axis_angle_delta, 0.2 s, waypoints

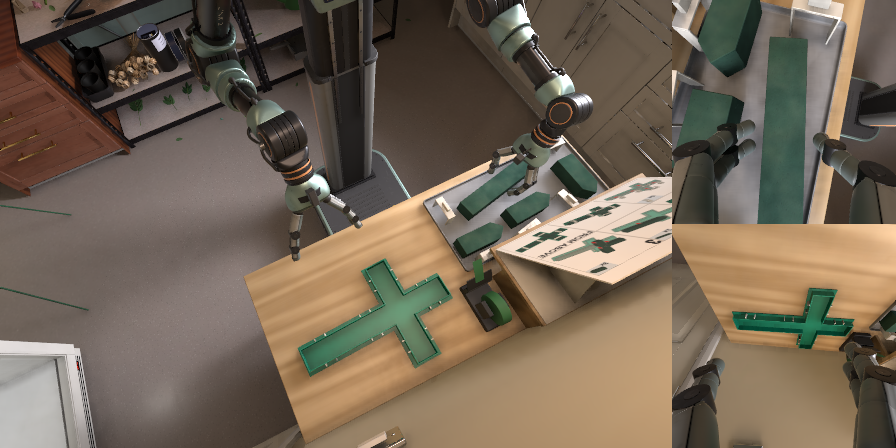R 408 -273 245, 60 1 -80, -12 99 -8, 126, tips 0 -75 146, 12 74 147, -12 74 147. L 410 245 64, 7 -37 -93, -98 -19 0, 63, tips 0 41 146, 12 -39 147, -12 -39 147. Base. Camera 660 -310 943, -36 9 -93, 42 90 -7

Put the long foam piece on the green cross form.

right position: 0.0 0.0 0.0
left position: 0.0 0.0 -1.3; rotation: -0.06 -0.63 0.77 0.6; gripper: 6.0; thumb: 0.0 -0.3 -0.1; index: 0.0 0.2 0.0; middle: 0.0 0.2 0.0
